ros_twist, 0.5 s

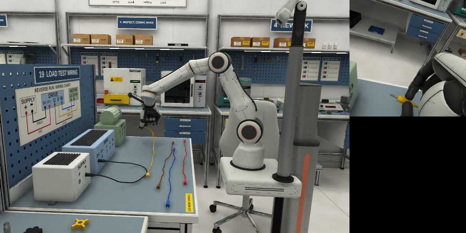R 640 -313 79, 29 -8 -96, -23 -97 1, 0, tips 25 54 154, 26 79 156, 9 64 89, -14 61 79, -31 60 72. Base. Camera 357 1267 467, 6 -98 -19, -100 -6 2

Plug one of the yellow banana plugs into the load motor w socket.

twist: {linear: {x: 0.044, y: -0.007, z: -0.021}, angular: {x: 0.01, y: 0.02, z: 0.40}}
gripper: {position: 0.000}
thumb: {thumb_x: 0.000, thumb_y: 0.000, thumb_z: 0.000}
index: {index_x: 0.000, index_y: 0.000, index_z: 0.000}
middle: {middle_x: 0.000, middle_y: 0.000, middle_z: 0.000}
ring: {ring_x: 0.000, ring_y: 0.000, ring_z: 0.000}
little: {little_x: 0.000, little_y: 0.000, little_z: 0.000}
cmd_vel: {linear: {x: 0.000, y: 0.000}, angular: {z: 0.000}}
